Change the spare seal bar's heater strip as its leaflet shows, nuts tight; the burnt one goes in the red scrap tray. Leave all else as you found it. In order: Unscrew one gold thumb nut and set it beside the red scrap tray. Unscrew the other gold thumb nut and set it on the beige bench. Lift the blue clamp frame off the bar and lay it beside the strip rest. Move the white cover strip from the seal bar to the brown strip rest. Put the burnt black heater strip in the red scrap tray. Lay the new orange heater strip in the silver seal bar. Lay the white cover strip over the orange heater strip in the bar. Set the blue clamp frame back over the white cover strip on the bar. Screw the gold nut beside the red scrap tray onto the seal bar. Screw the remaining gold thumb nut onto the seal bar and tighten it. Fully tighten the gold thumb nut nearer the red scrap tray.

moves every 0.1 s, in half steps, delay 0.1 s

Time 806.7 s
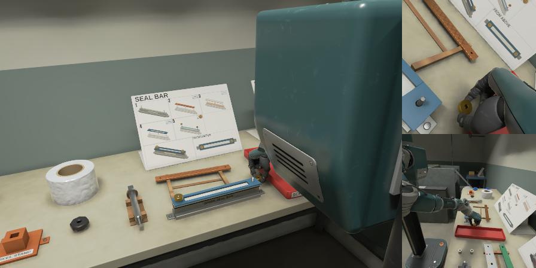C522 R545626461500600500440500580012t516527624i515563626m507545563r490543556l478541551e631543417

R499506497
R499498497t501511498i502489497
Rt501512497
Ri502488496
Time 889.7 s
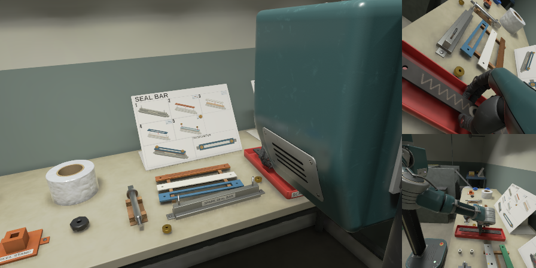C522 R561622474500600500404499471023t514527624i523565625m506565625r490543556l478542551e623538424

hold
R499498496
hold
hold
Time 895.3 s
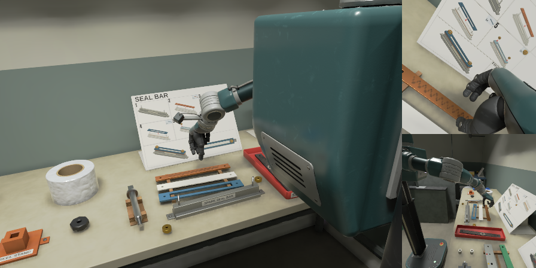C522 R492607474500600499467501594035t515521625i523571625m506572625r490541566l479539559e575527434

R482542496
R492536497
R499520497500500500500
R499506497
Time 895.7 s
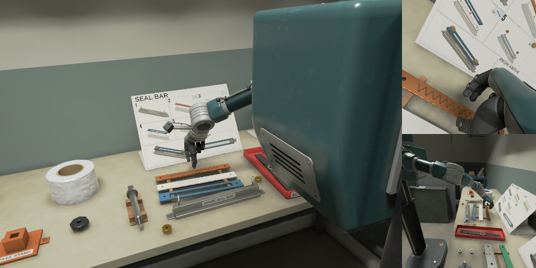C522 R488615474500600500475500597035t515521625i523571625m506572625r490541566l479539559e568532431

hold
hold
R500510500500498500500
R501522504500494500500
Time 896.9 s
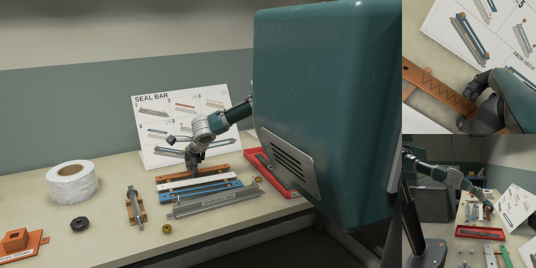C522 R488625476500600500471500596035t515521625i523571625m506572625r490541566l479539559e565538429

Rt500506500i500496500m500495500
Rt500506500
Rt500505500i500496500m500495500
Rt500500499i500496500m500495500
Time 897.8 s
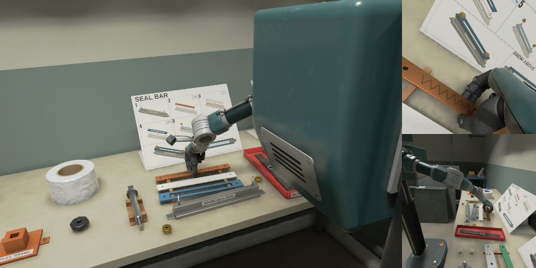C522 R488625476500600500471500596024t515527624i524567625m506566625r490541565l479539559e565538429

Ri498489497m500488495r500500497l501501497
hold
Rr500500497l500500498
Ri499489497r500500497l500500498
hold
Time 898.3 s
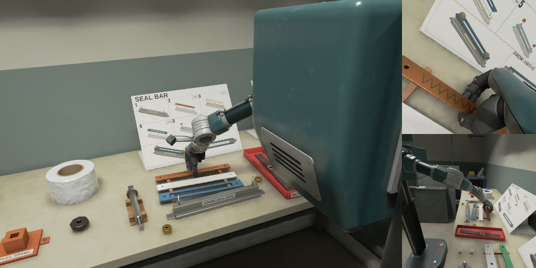C522 R488625476500600500471500596023t515529624i523567625m507566625r491541560l479540554e565538429

R499496497r499501497l500501498
R499482497
R499464497
R501438498r500501499l500501499
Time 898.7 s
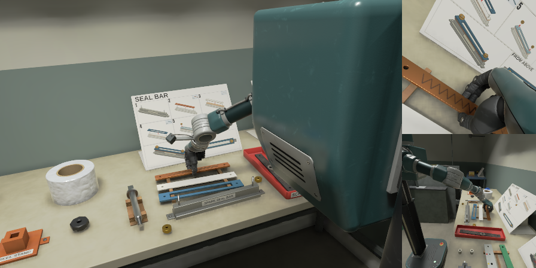C522 R487623476500600500471500596023t515529624i523566625m507566625r490541557l479541552e566537429

R502418494501500498500
R508408479e525442518
R517416459499498497500r500501499e534440517
R529446432499496496500e540458513
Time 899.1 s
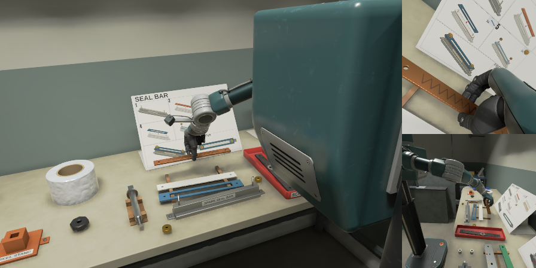C522 R489606473500600500471500596023t515529624i523566625m507566625r490542557l478542551e571528433

R540478408501496496500e540480508
R544496397502494494500e538490506
R544498397e526492503
R544500397499496496500e523498502
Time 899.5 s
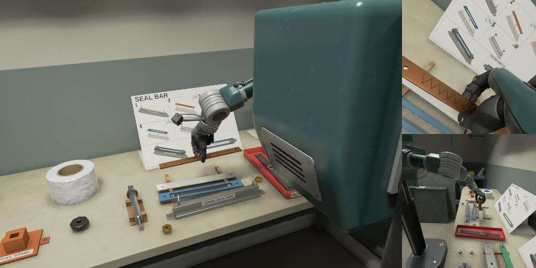C522 R498601451503600502468499595023t515529624i524566625m507566625r490543556l478542551e581521435

R543502399500494494500e515500501
R536512413e504508499
R526522435499496496500
R515532459
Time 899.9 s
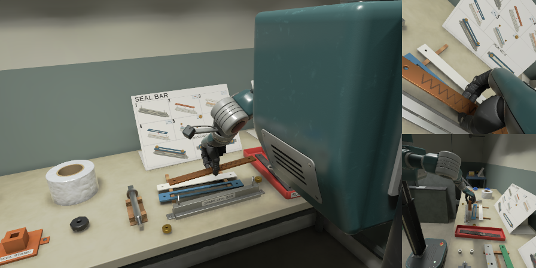C522 R505602434505600502465500594023t515529624i524566625m507566625r490543556l478542551e583521435

R508534479
R501522492
R499508496
hold
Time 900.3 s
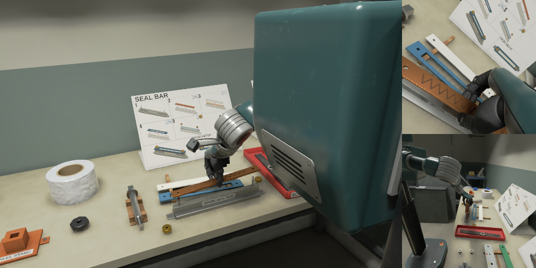C522 R507608431506600502464500593023t515529624i524566625m507566625r490543556l478542551e583526434

R499498497
hold
R498502499499500502500
R500508500499500504500
R500510500
R501508498501500503500
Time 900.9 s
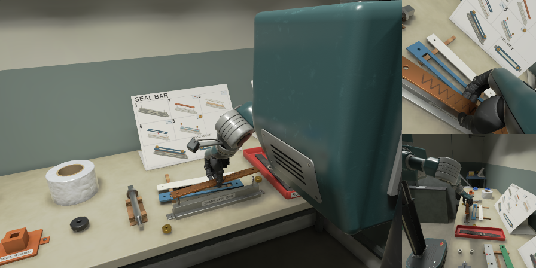C522 R507609431505600501464501593023t515529624i524566625m507566625r490543556l478542551e584527434

R499506497
R501504498500500500500
R499502497
R497502497500502500500
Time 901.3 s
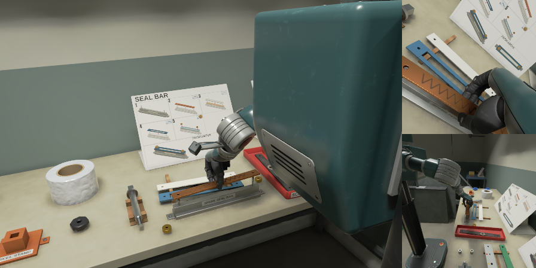C522 R507611431504600502464500593023t515529624i524566625m507566625r490543556l478542551e584528434

R497502497500500500500
R498500495
hold
hold
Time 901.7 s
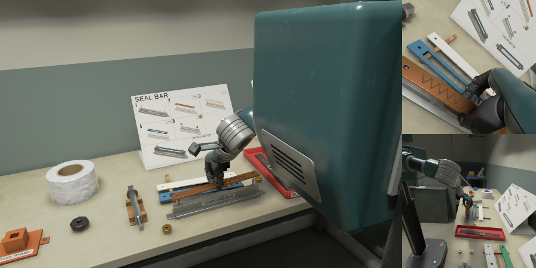C522 R507611431504600501464500593023t515529624i523566625m507566625r490543556l478542551e584529434

Rt503522493
hold
R499500497
R499502497
R500502500499498502500
R500504500499500504500
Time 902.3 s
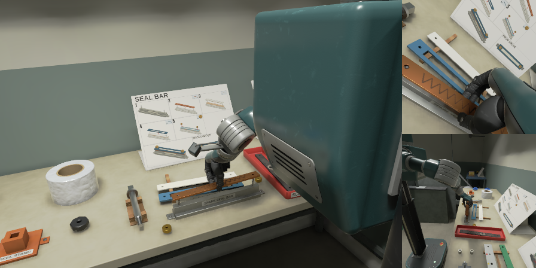C522 R507612431504600501464500593023t516529624i523566625m507566625r490543556l478542551e584529434

R501506498499500504500
R499504497e502496501
R498502499501498503500
R499502497501500503500
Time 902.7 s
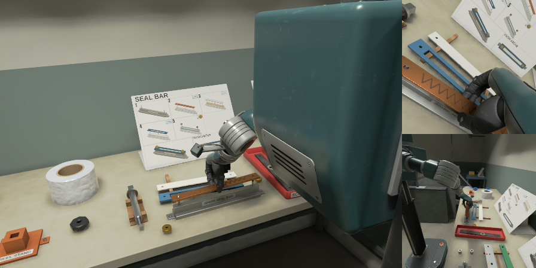C522 R507613431501600500463500593023t516529624i524566625m507566625r490543556l478542551e585529434

R501502496499502502500
R499500497499502502500
R498498499499500502500
hold
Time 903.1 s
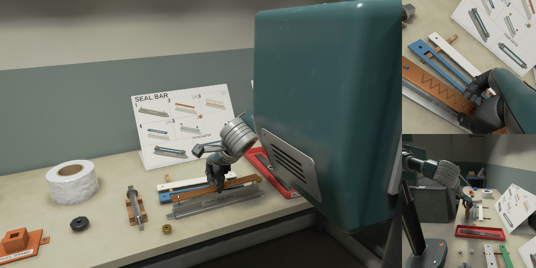C522 R507614431500600500464500593023t516529624i523566625m507566625r490543556l478542551e586530434

R499498497
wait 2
R499500497
R499506497
R501510498
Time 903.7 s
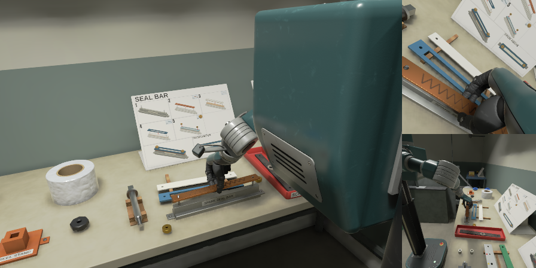C522 R507614431499600500463500593023t516529624i524566625m507566625r490543556l478542551e586530434

R501510498
R499508497
R499510497
R499510497
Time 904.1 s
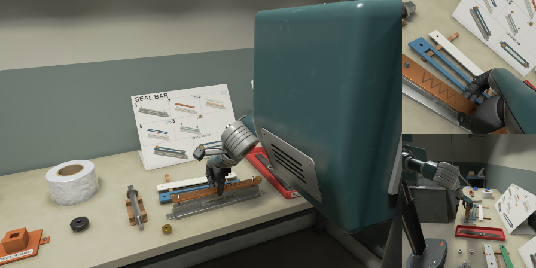C522 R507616431499600500463500593023t516529624i524566625m507566625r490543556l478542551e586532433

R499510497
R499508497
R499510497
R499510497
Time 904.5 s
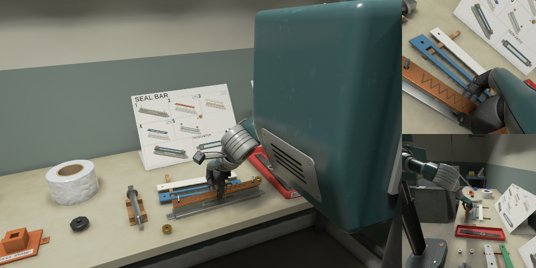C522 R507619431499600500463500593023t516529624i524566625m507566625r490543556l478542551e586533433

hold
R499498497t501522493i499489496
hold
hold
hold
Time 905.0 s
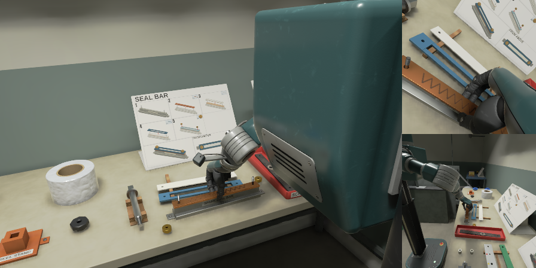C522 R507620431499600500463500593023t516528624i524566625m507566625r490543556l478542551e586534433

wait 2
Rt501521493
R499500497t500510498i499495499m499495499
Rt500499500i500501500m500500501
Rm500501500
Rt500499500i500502500m500502500
Rt500498500i500502500m500502499
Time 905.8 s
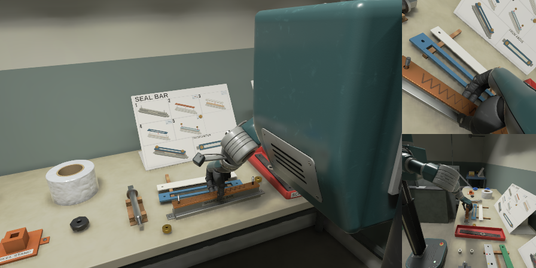C522 R507620431499600500463500593026t515526625i524568625m507567626r490543556l478542551e586534433

Rt500497500i500503500m500503500
Rt500497500
Rt500497500i500501500m500502500r500498502l500499501
Rr500498506l500499503
Rr500500505l500499503
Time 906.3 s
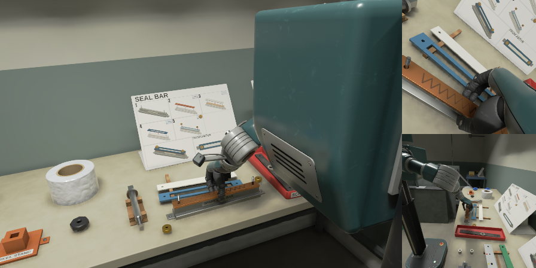C522 R507620431499600500463500593032t515523625i524571625m507570626r490542556l478541551e586534433

R501490498r500499503l501498506
R501474498r500500502l500499503
R495454507r500500502l500500503
R487436517500502500500i500501501r500501503l500500502
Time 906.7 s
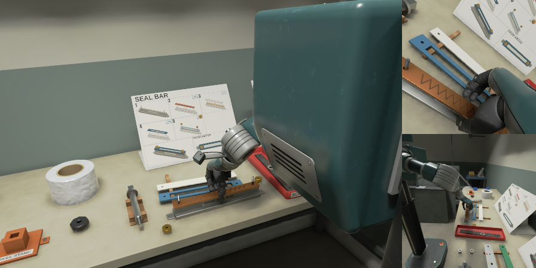C522 R507617431499600500463500593034t515522625i524571625m507571625r490541562l478539557e586533433

R475442540500504500500t500497500i500504501m499504500r500500502e489456507
R458466568501508498500i500504500r500500502
R447488587501512498500l501500501
R445498593500512500500m500501500r500499501e456500497
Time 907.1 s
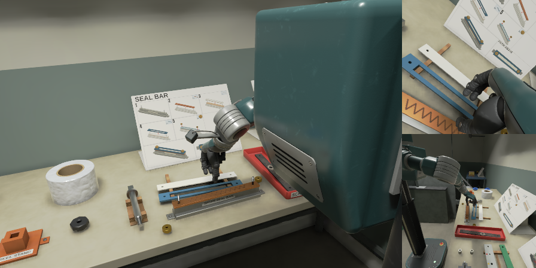C522 R502606440500600500467500594039t515520625i524574626m506574625r490541564l478539559e584525435

R453512581500510500500t500499500r500499501
R463530561500508500500
R476544536
R488544515502502501500
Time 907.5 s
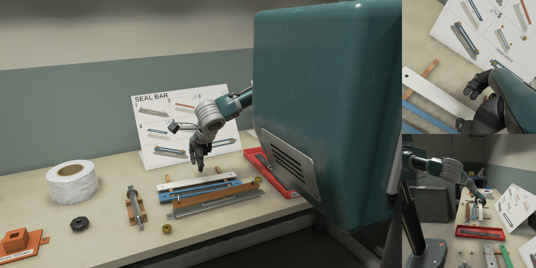C522 R493609458500600499474501597041t515519625i524575625m506575625r490540566l479539559e575528433

R497532501
R501514498
hold
hold
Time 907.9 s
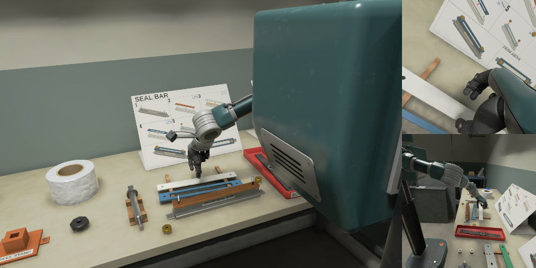C522 R491616460500600499475501597041t515519625i524575625m506575625r490540566l479539559e573533432

R499510497
R501522498e491508497
R501528498
R499526497
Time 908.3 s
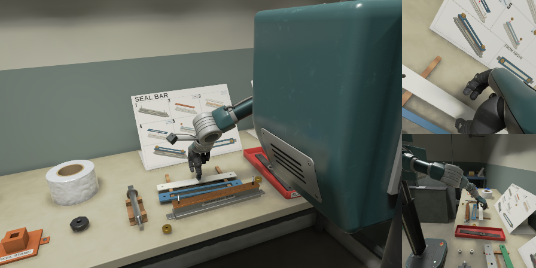C522 R492619461500600500475500597041t515519625i524575625m506575625r490540566l479539559e572534432

R499528496
R499524497502498501500
R501514498
R501504498
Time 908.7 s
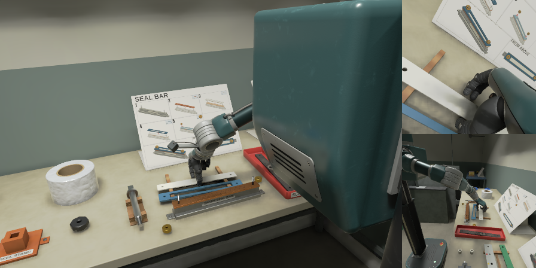C522 R491624461500600500474500597041t515519625i524575625m506575625r490540566l479539559e571537431

hold
Rt500504500i500498500m500497500
Rt500506500i500496500m500495500
Ri500496500m500495500
